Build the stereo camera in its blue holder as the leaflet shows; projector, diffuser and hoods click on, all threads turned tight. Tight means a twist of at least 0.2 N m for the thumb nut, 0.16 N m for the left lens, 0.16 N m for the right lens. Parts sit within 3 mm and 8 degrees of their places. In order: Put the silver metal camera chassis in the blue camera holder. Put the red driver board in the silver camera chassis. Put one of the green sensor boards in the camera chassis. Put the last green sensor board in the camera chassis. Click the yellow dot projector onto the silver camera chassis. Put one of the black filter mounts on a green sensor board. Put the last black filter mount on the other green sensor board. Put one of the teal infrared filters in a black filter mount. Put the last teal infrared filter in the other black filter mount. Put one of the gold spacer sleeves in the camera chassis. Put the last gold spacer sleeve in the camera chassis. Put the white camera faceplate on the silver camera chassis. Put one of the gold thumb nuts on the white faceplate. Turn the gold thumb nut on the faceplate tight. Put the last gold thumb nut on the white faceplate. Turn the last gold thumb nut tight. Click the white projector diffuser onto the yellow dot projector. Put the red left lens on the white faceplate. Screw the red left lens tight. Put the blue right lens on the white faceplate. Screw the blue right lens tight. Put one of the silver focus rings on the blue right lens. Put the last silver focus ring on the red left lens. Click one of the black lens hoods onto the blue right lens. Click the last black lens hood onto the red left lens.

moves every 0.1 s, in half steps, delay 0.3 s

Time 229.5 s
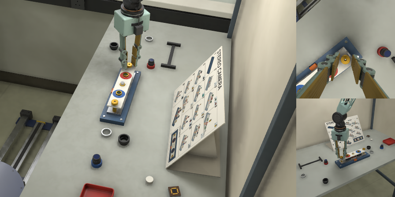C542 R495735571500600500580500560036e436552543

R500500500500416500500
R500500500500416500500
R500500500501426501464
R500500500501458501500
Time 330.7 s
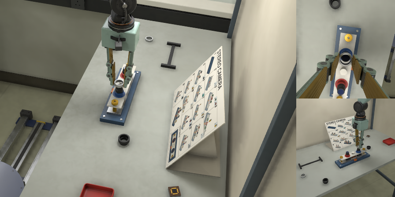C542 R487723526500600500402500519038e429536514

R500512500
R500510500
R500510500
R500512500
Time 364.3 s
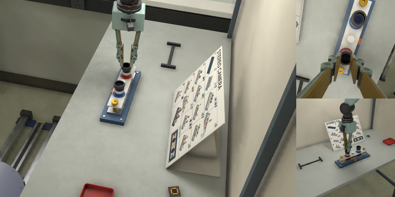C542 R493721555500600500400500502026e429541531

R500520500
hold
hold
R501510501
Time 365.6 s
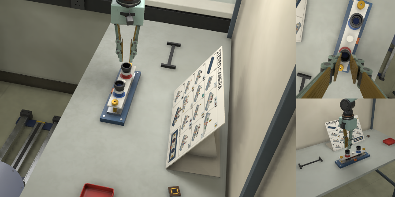C542 R491713555501600500400501502026e424537530

R471472492
R480484494
hold
hold
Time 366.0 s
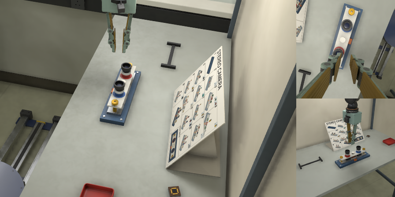C542 R484701552501600501400501502026e413527525

R500500500
hold
hold
hold
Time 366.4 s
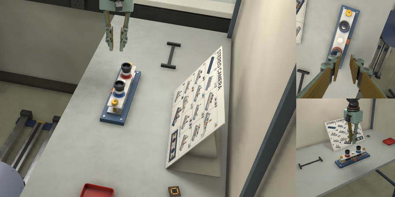C542 R482700551501600500400501502026e410525524

R500500500500500500540
R500500500500500500540
R500500500500500500540
R500500500500500500540
R500500500500500500540
R500500500500500500540
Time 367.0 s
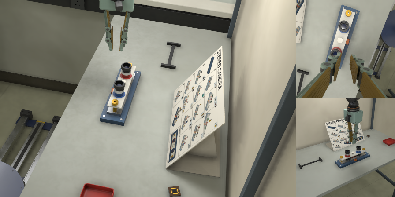C542 R482700551500600500400500502027e410525524

R500500500500500500540
R500500500500500500540
R500500500500500500529
hold
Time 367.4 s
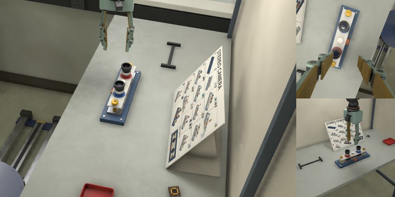C542 R482700551500600500400500502080e410525524

hold
hold
hold
hold
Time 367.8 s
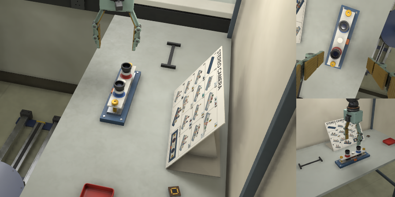C542 R482700551500600500400500502123e410525524

hold
hold
hold
hold
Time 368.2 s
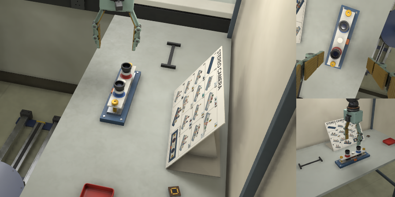C542 R482700551500600500400500502123e410525524

hold
hold
hold
hold
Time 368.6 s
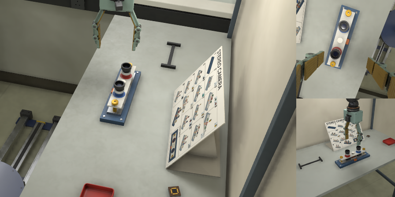C542 R482700551500600500400500502123e410525524

done
